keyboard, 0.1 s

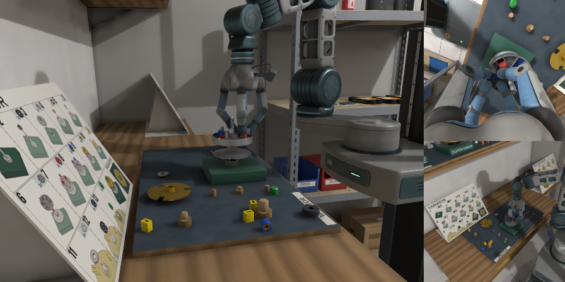R 76 158 802, 0 100 0, -99 0 14, 22, tips 0 -20 157, 21 0 156, 0 21 157, -21 0 157. Base. Camera 1154, -1 24 97, 100 2 0

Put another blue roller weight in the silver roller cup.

> z7 thumb 0 -3 0 index 2 0 0 middle 0 2 0 ring -2 0 0
